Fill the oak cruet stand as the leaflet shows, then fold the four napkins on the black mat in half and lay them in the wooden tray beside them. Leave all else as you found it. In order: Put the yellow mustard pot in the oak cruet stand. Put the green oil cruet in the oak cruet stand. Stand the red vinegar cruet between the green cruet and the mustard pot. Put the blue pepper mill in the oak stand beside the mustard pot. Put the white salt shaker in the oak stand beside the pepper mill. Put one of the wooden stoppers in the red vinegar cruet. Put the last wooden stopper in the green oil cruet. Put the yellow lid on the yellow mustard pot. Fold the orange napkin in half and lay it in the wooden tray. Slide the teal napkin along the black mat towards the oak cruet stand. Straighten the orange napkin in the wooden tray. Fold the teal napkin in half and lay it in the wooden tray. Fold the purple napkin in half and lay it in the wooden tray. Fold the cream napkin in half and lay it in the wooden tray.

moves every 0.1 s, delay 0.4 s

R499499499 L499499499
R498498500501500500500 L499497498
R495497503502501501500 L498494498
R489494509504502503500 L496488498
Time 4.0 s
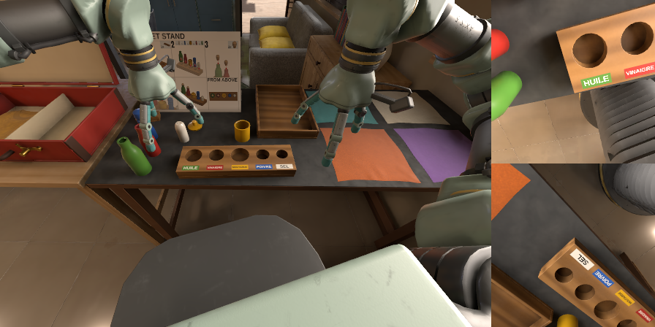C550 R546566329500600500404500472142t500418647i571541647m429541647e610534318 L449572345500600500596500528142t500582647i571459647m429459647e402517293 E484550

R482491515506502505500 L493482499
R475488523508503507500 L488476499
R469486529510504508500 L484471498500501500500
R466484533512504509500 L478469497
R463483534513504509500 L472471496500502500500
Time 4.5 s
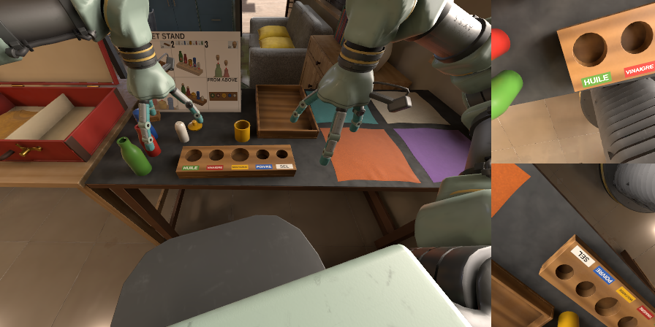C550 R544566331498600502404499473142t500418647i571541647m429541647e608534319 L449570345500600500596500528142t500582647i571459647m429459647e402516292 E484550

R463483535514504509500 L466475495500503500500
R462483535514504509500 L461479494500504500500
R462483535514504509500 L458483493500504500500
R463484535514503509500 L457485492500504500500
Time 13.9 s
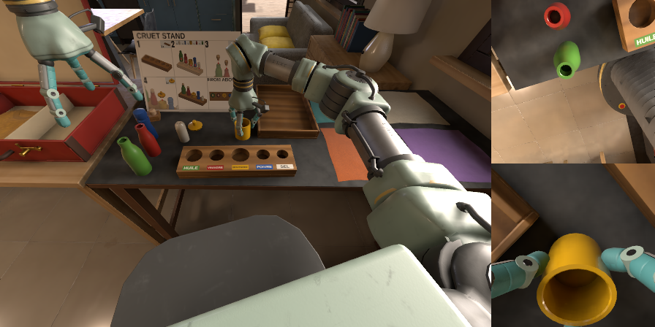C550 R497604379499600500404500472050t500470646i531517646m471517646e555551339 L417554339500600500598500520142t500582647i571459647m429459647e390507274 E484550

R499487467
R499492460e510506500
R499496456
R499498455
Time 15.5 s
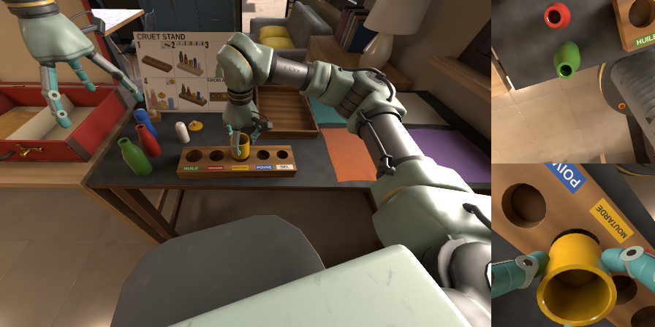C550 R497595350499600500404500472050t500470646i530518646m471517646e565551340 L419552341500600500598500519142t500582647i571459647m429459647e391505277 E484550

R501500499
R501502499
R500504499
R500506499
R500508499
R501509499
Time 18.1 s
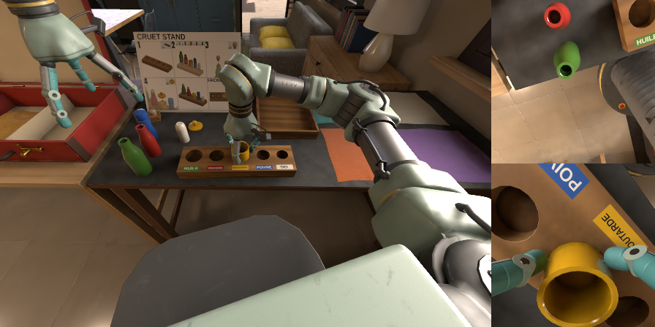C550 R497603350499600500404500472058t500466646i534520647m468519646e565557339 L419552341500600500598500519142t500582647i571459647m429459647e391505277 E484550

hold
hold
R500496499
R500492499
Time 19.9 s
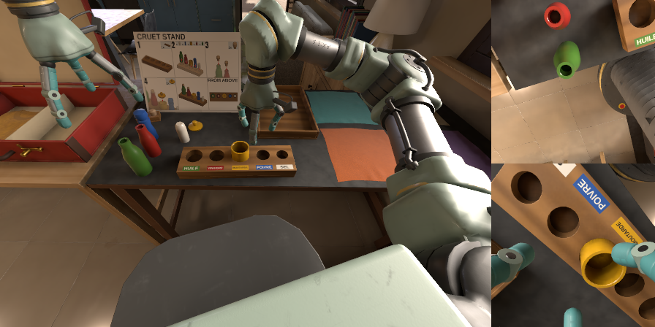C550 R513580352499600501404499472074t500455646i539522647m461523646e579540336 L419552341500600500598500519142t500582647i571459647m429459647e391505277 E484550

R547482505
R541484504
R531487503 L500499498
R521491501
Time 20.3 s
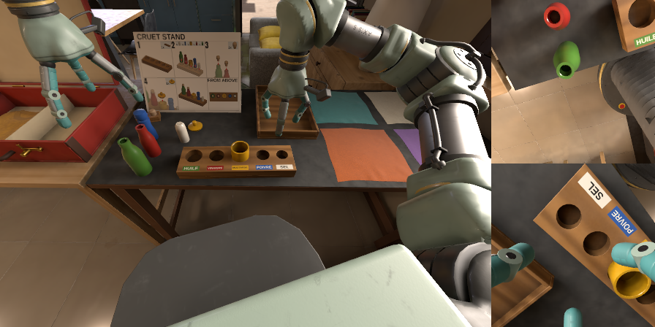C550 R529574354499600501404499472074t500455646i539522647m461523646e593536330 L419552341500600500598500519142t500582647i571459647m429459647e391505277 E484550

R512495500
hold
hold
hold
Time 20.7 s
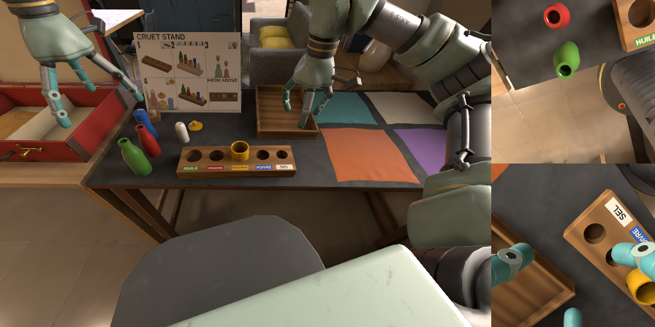C550 R541570356499600500404499472074t500455646i539522647m461523646e600533325 L419552341500600500598500519142t500582647i571459647m429459647e391505277 E484550

hold
L500500499t500492500i493504500m507504500
R499498499 L499502499t500488500i489506500m511506500
L499506499501501500500t500489500i490506500m510506500
L498510498t500491500i491505500m509505500
L498514498500502500500t500494500i490506500m510506500
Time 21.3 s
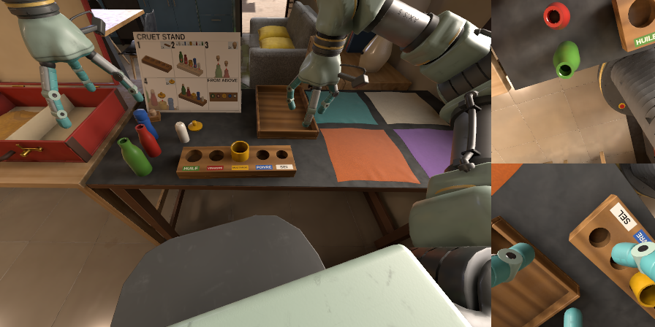C550 R542570356499600500404500472074t500455646i539522647m461523646e602533324 L419552341500600500598500519142t500582647i571459647m429459647e391505277 E484550

L498517498500502500500t500495500i490506500m510506500
L497518499500502500500t500495500i491505500m509505500
L497519499500502500500t500493500i491505500m509505500
L497519499500502500500t500492500i496502500m504502500
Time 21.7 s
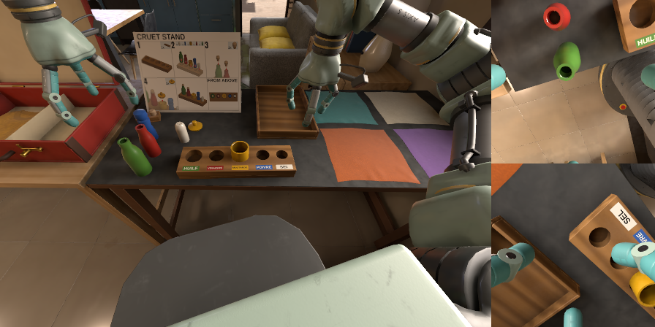C550 R542570356499600500404500472074t500455646i539522647m461523646e601533324 L418554341500600500598500519119t500568647i558466647m442466647e389507277 E484550

L498519499500502500500t500492500i496502500m504502500
L498519499500502500500t500492500i497502500m503502500
L497519499500503500500t500499500i494504500m506504500
L497518499t500489499i479512496m521512496
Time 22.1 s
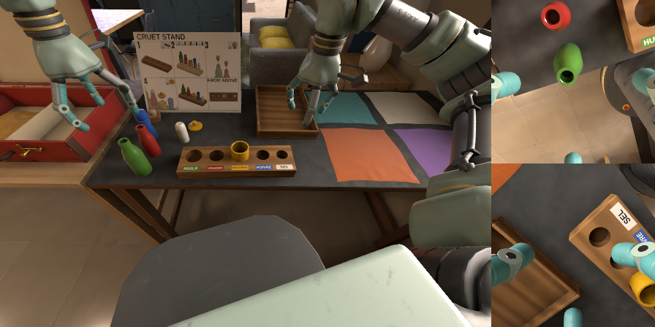C550 R542570356499600500404500472074t500455646i539522647m461523646e601533324 L417560341500600500599500516097t500560647i547473647m453473647e387511277 E484550

L497519498500502500500t500498500i500500499m500500499
L498517498501502500500t500498500i505497500m495497500
L498515498501502500500
L498511499
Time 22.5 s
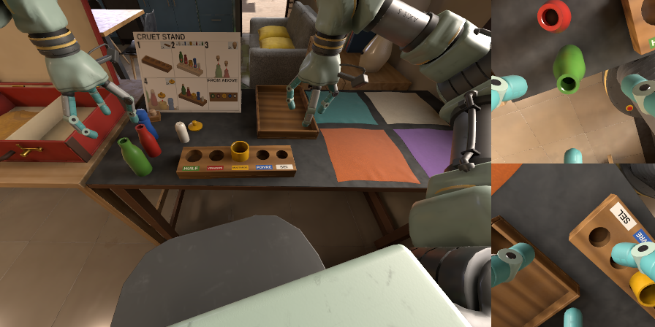C550 R542570356499600500404500472074t500455646i539522647m461523646e601533324 L417567341500600500599500514085t500553647i542476647m458476647e386514278 E484550

L499507499500501500500
L499503499
hold
hold
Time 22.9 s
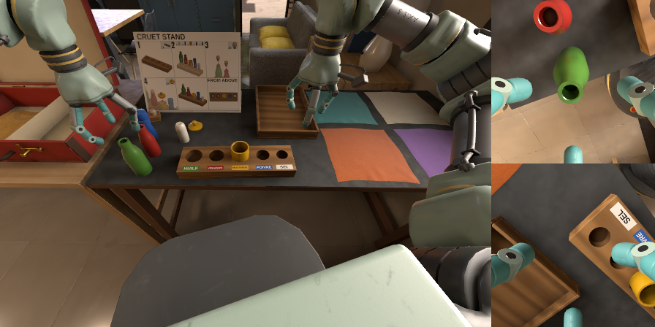C550 R542570356499600500404500472074t500455646i539522647m461523646e601533324 L416573341500600500599500511083t500550647i543475646m457475646e384517278 E484550

hold
L500501499
L500504499
L500510499
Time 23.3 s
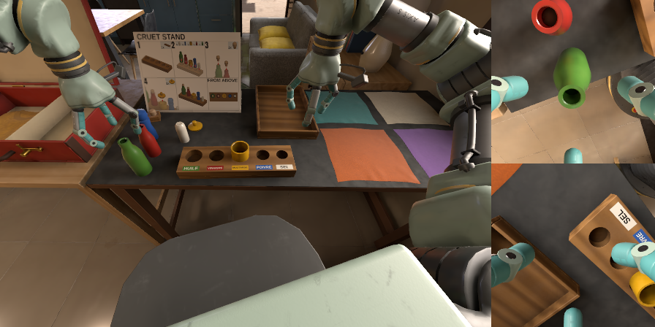C550 R542570356499600500404500472074t500455646i539522647m461523646e601533324 L416574341500600500599500511085t500550647i544475646m456475646e384518278 E484550

L500515498
L500520498
L500524498
L500526499
L500528499
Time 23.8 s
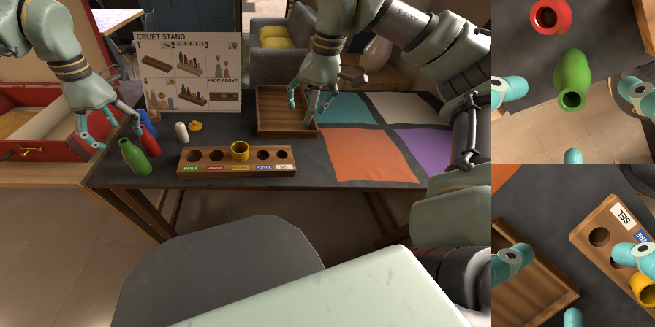C550 R542570356499600500404500472074t500455646i539522647m461523646e601533324 L416577341500600500599500511085t500550647i544475646m456475646e383520278 E484550

L500528499
L500528498e497522504
L500525498
L499521499
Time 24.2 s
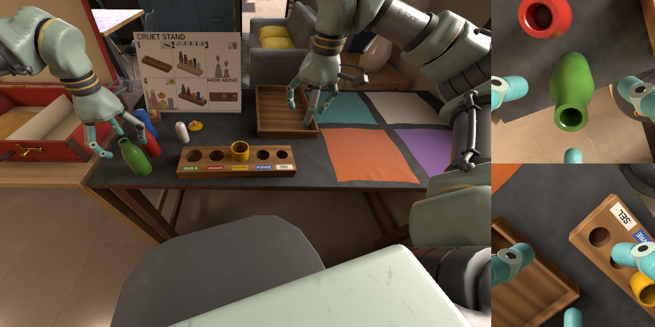C550 R542570356499600500404500472074t500455646i539522647m461523646e601533324 L416585341500600500599500511085t500550647i544475646m456475646e382525279 E484550

L500515499
L500510499
L500506499
hold
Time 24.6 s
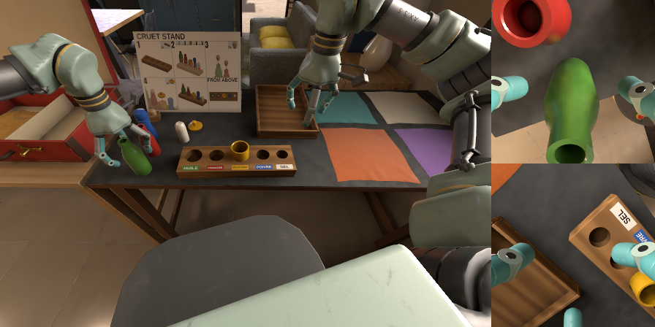C550 R542569356499600500404500472074t500455646i539522647m461523646e601533324 L416594341500600500599500511085t500550647i544475646m456475646e381530280 E484550

hold
hold
hold
Lt500495500i496503500m504503500
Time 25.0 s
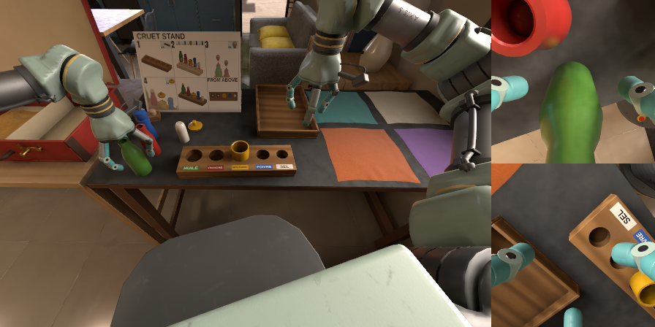C550 R542569356499600500404500472074t500455646i539522647m461523646e601532324 L416597341500600500599500511085t500550647i544475646m456475646e380532280 E484550

hold
Lt500495500i496502500m504502500
Lt500495500i496502500m504502500
Lt500495500i496502500m504502500
Lt500495500i496502500m504502500
Lt500495500i496502500m504502500
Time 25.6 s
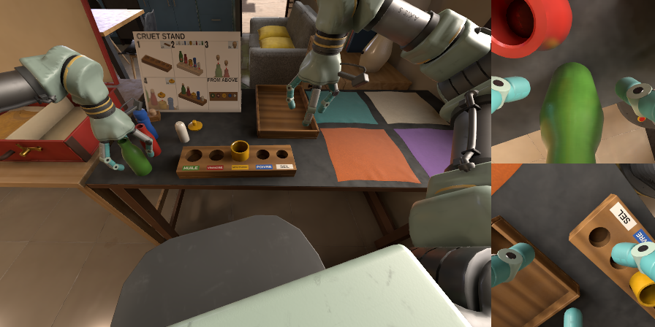C550 R542569356499600500404500472074t500455646i539522647m461523646e601532324 L416597341500600500599500511077t500546647i541477647m459477647e380532280 E484550

Lt500494500i496502500m504502500
Lt500494500i496502500m504502500
Lt500494500i496503500m504503500
Lt500494500i496503500m504503500
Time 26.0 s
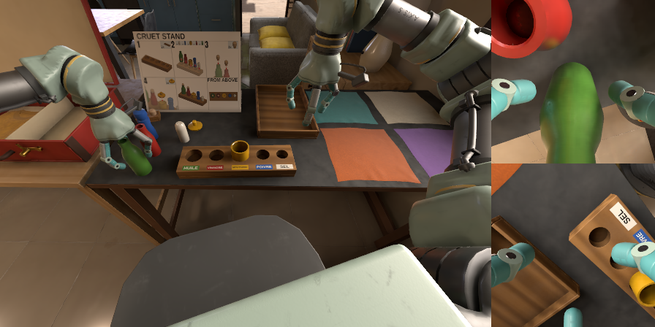C550 R542569356499600500404500472074t500455646i539522647m461523646e601532324 L416597341500600500599500511068t500541647i537479647m463479647e380532280 E484550

Lt500494500i496503500m504503500
Lt500494500i495502500m505502500
Lt500500499i495502500m505502500
Li495502500m505502500
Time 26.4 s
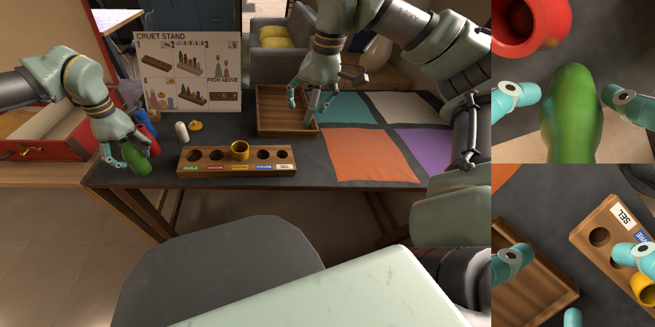C550 R542569356499600500404500472074t500455646i539522647m461523646e601532324 L416597341500600500599500511056t500533647i533481647m467481647e380532280 E484550

Lt500495499i497502499m503502499
Lt500488497i491505497m509505497
Lt500483495i485508494m515508494
Li483510493m517509493
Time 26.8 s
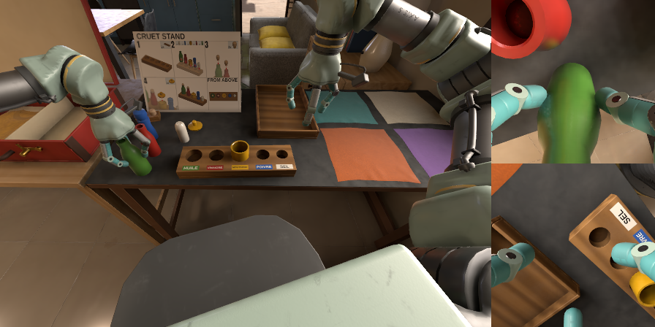C550 R542569356499600500404500472074t500455646i539522647m461523646e601532324 L416597341500600500599500511048t500530647i529484647m471484647e380532280 E484550

Lm516510493
hold
hold
hold
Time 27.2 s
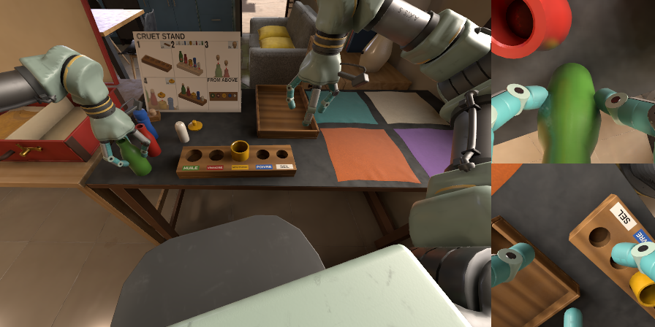C550 R542569356499600500404500472074t500455646i539522647m461523646e601532324 L416597341500600500599500511045t500528646i528484647m472484647e380532280 E484550

L500496498
L500492498
L500484498
L501476498
L503469498
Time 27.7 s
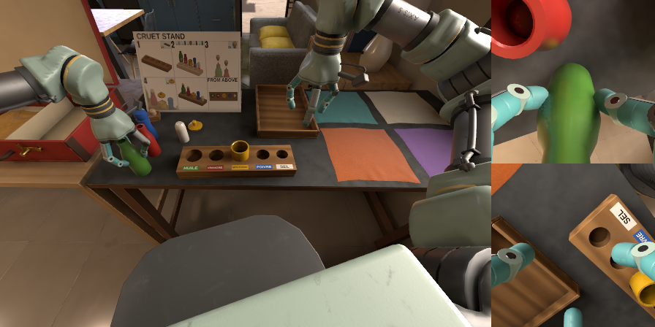C550 R542569356499600500404500472074t500455646i539522647m461523646e601532324 L416597341500600500599500511045t500528646i528484646m473484646e380532280 E484550

L505466498
L511468500
L519473502
L529482504
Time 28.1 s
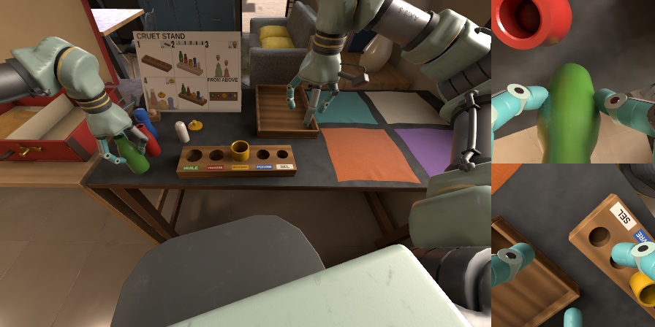C550 R542569356499600500404500472074t500455646i539522647m461523646e601532324 L416591341500600500599500511045t500528646i528484646m473484646e381529279 E484550

L538489506
L544494508
L547496509
L549497509
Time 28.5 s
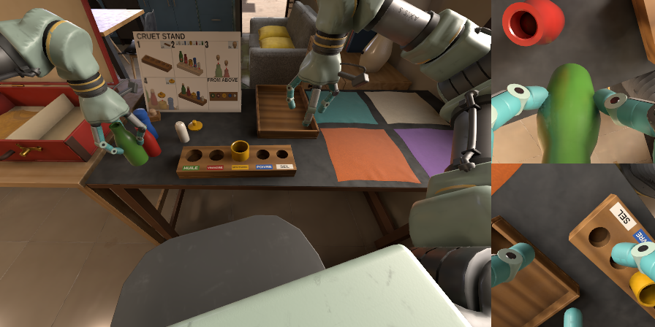C550 R542569356499600500404500472074t500455646i539522647m461523646e601532324 L421583342500600500599500511045t500528646i528484646m473484646e384523281 E484550

L549498509
L549499509
L547499509
L543501508
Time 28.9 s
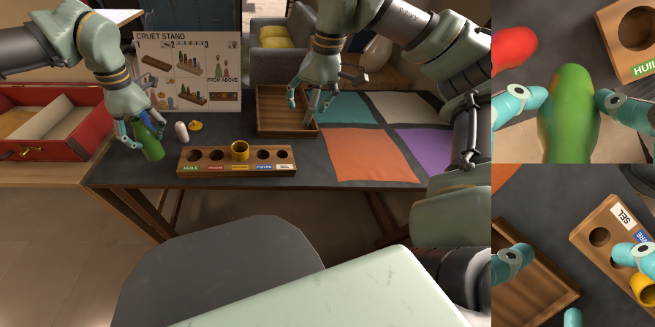C550 R542569356499600500404500472074t500455646i539522647m461523646e601532324 L436581345500600500599500511045t500528646i528484646m473484646e393522288 E484550

L536504506
L526507504
L517509502
L508508500m515511493
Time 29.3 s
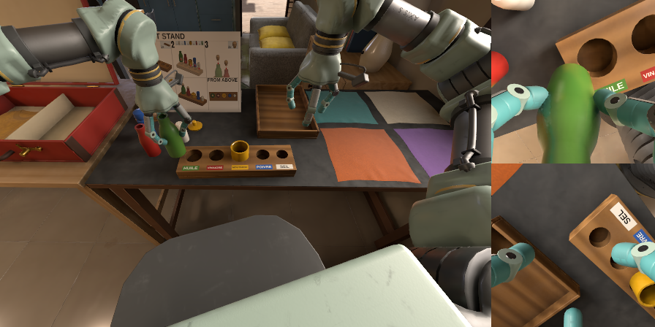C550 R542569356499600500404500472074t500455646i539522647m461523646e601532324 L451582348500600500599500511045t500528646i528484646m473484646e404522296 E484550

L503506499
hold
L500501499
hold
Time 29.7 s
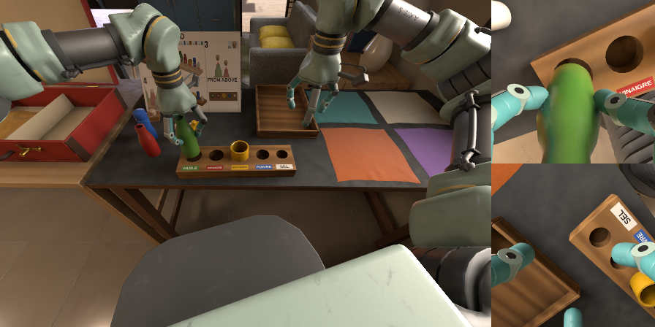C550 R542569356499600500404500472074t500455646i539522647m461523646e601532324 L458585350500600500599500511045t500528646i528484646m473484646e409524299 E484550

hold
hold
L499498498
hold
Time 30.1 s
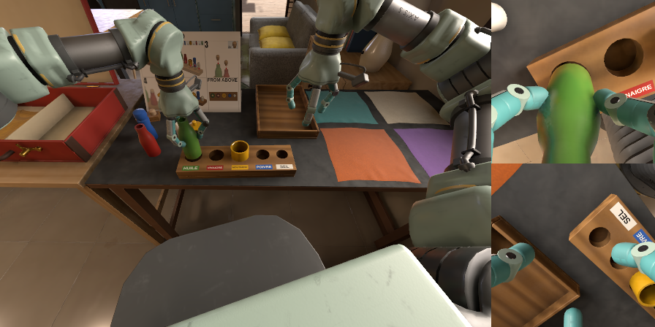C550 R542569356499600500404500472074t500455646i539522647m461523646e601532324 L459586350500600500599500511045t500528647i528484646m472484646e409525299 E484550

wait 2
L499499498
L499500498
L498502498
L498504498
L499506498
L499508498
L500509498
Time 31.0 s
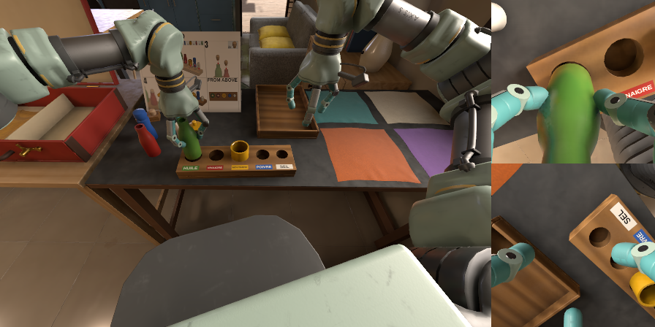C550 R542569356499600500404500472074t500455646i539522647m461523646e601532324 L458586350500600500599500511045t500528647i528484646m472484646e409525299 E484550

L499510498
L499510498
L499509499
L500507499
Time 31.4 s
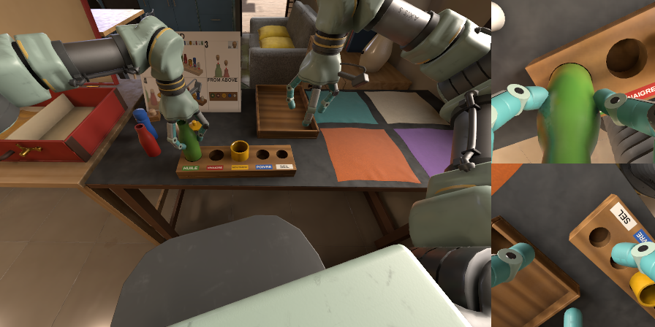C550 R542569356499600500404500472074t500455646i539522647m461523646e601532324 L458589349500600500599500511045t500528647i528484646m472484646e408527299 E484550

L500504499
L500502498
hold
hold
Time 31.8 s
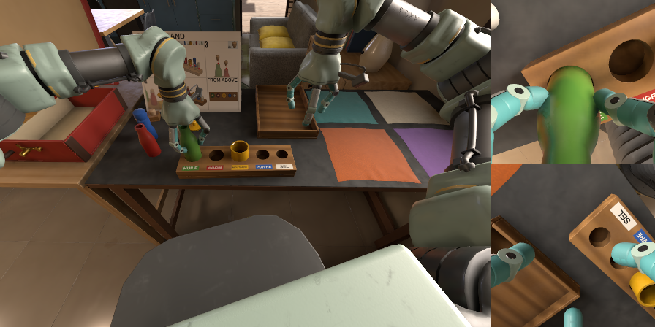C550 R542569356499600500404500472074t500455646i539522647m461523646e601532324 L458592349500600500599500511045t500528647i528484646m472484646e408529300 E484550

hold
hold
L499500499t500493498i492505497m508505497
Lt500499500i499500500m500500501
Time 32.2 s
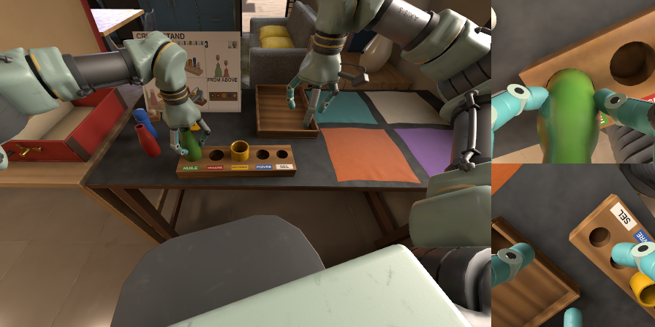C550 R542569356499600500404500472074t500455646i539522647m461523646e601532324 L458594349500600500599500511045t500528647i528484646m472484646e408530300 E484550

Lt500501500i501499500m499499500
Lt500503500i502499500m498499500
Lt500504500i503498500m497498500
Lt500510500i507496500m493496500
Lt500515500i511494500m489494500
Li508495500m492495500
Li505497500
Lt500502500
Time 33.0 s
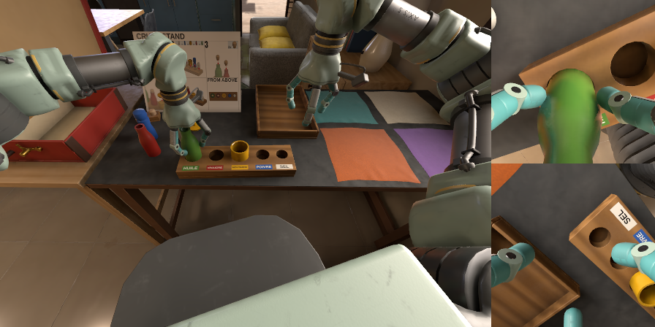C550 R542569356499600500404500472074t500455646i539522647m461523646e601532324 L458594350500600500599500511055t500534647i531482647m468482647e408530300 E484550

hold
hold
hold
L499495498
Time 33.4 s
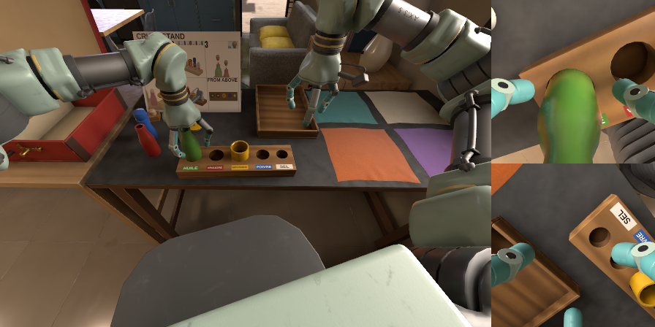C550 R542569356499600500404500472074t500455646i539522647m461523646e601532324 L458594350500600500599500511075t500546647i539477647m461477647e408530300 E484550

L499490498
L499481498
L500472499
L500463499
L500457499
L497456499500499500500
L494457500500498500500e506479495
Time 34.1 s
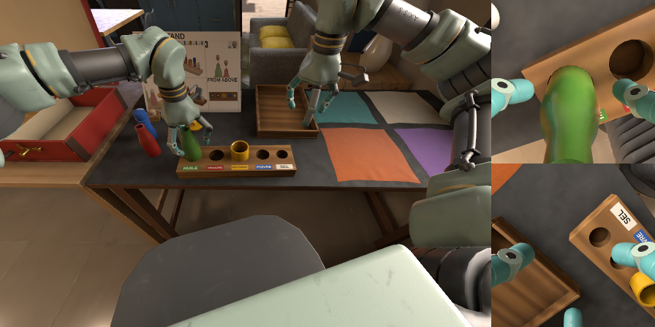C550 R542569356499600500404500472074t500455646i539522647m461523646e601532324 L458589349500600500599500511075t500546647i539477647m461477647e408527299 E484550

L488465501500495500500
L481473504500491500500
L471483507500486500500
L464491509500482500500
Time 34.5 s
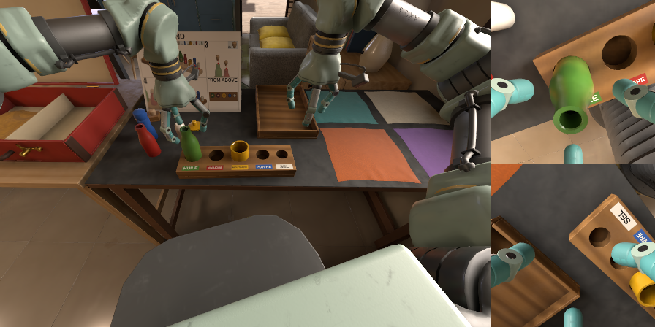C550 R542569356499600500404500472074t500455646i539522647m461523646e601532324 L458576350500600500599500512075t500546647i539477647m461477647e410519297 E484550

L459497510500480500500
L457499510500479500500
L457500510500479500500
L457500511500479500500
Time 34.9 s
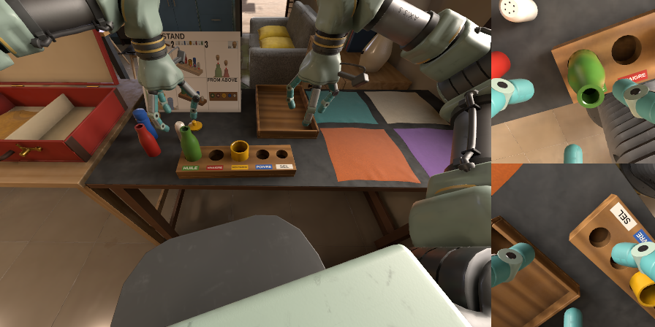C550 R542569356499600500404500472074t500455646i539522647m461523646e601532324 L450569352500600500597500524075t500546647i539477647m461477647e408516295 E484550

L457501511500479500500
L457501511500479500500
L459502510501480500500
L462505509501482501500
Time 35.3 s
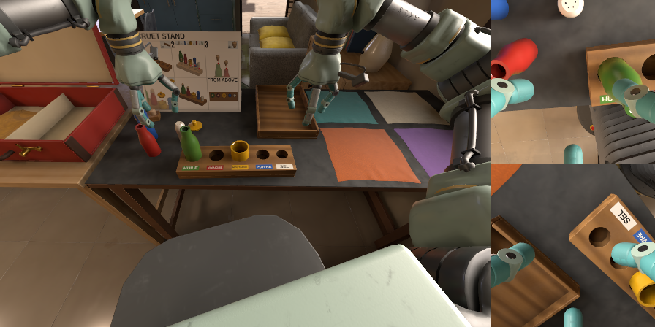C550 R542569356499600500404500472074t500455646i539522647m461523646e601532324 L437569356500600500589500546075t500546647i539477647m461477647e404517293 E484550

L470509506500486501500
L478514504500490500500
L488517502500494500500
L494519500
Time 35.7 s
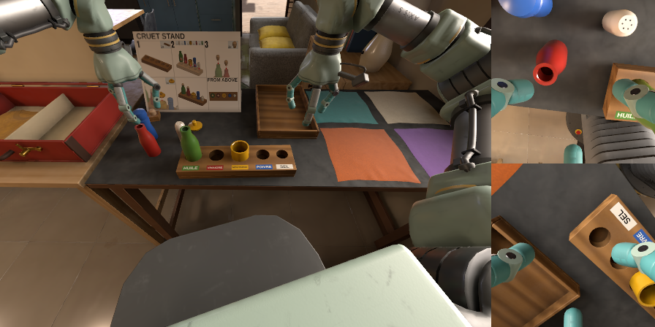C550 R542569356499600500404500472074t500455646i539522647m461523646e601532324 L423570360500600500576500565075t500546647i539477647m461477647e401518293 E484550

L498515499
L499511498
hold
hold
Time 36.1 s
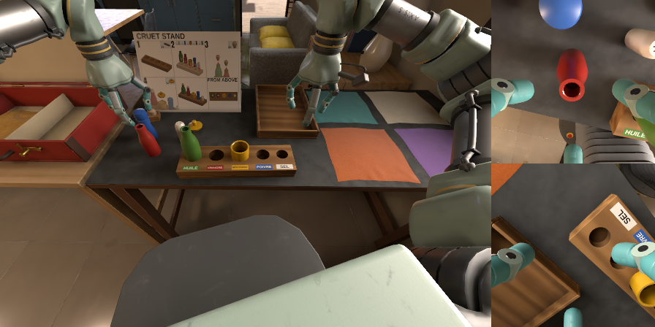C550 R542569356499600500404500472074t500455646i539522647m461523646e601532324 L418576361500600500570500572075t500546647i539477647m461477647e400522293 E484550

hold
hold
L500501499
L500504499
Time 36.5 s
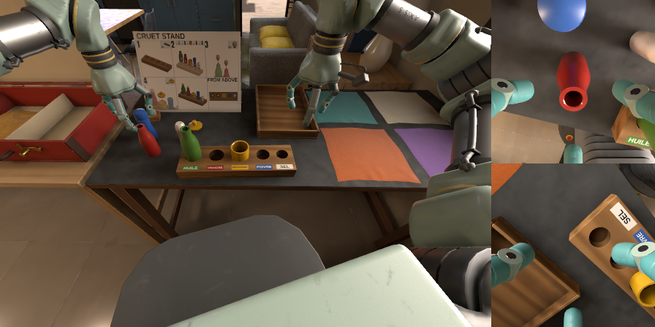C550 R542569356499600500404500472074t500455646i539522647m461523646e601532324 L418579361500600500570500572075t500546647i539477647m461477647e399523293 E484550

L500509499
L500514498
L499519498
L500523498
L500526498
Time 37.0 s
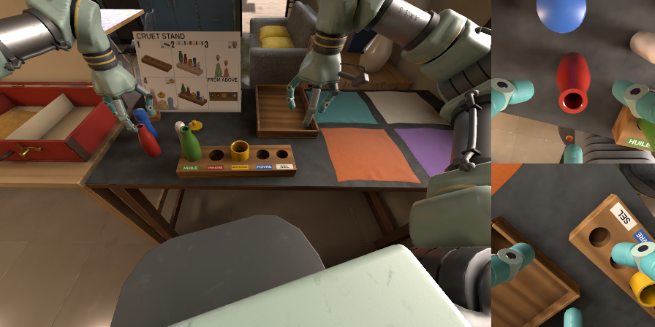C550 R542569356499600500404500472074t500455646i539522647m461523646e601532324 L418580361500600500570500572075t500546647i539477647m461477647e399524293 E484550

L500527498
L500528498
L500527498
L500525498
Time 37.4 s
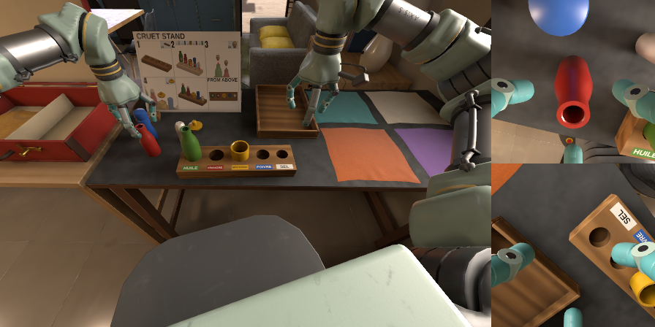C550 R542569356499600500404500472074t500455646i539522647m461523646e601532324 L418587361500600500569500572075t500546647i539477647m461477647e397529293 E484550

L500521499
L500516498
L500510499
L500505498
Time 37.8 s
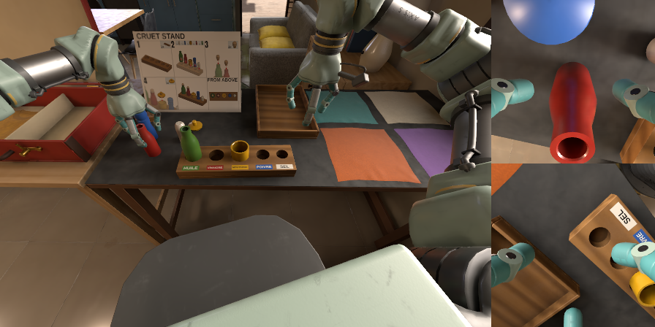C550 R542569356499600500404500472074t500455646i539522647m461523646e601532324 L418596361500600500570500572075t500546647i539477647m461477647e396534294 E484550

hold
hold
hold
L499499499t500495500i496502500m504502500
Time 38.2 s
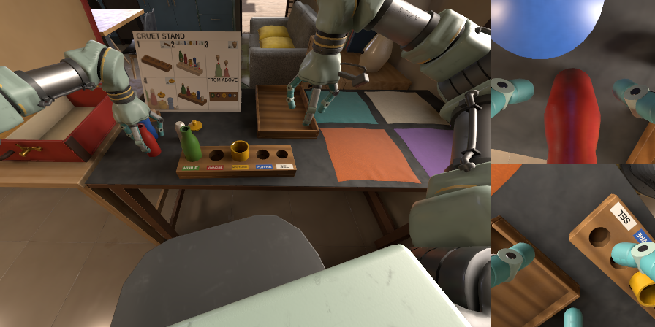C550 R542569356499600500404500472074t500455646i539522647m461523646e601532324 L418601361500600500570500572075t500546647i539477647m461477647e395537294 E484550

Li496503500
Lt500495500i496503500m504503500
Lt500494500i496503500m504503500
Lt500494500i496502500m504503500
Lt500494500i495502500m505502500
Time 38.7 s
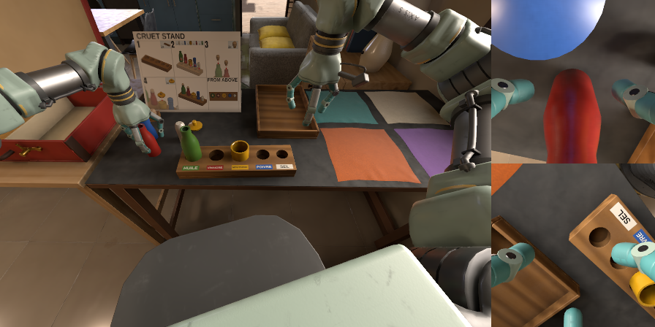C550 R542569356499600500404500472074t500455646i539522647m461523646e601532324 L418601361500600500570500572069t500542647i537478647m463478647e395537294 E484550

Lt500494500i495502500m505502500
Lt500494500i496503500m505502500
Lt500494500i496503500m504503500
Lt500494500i496503500m504503500
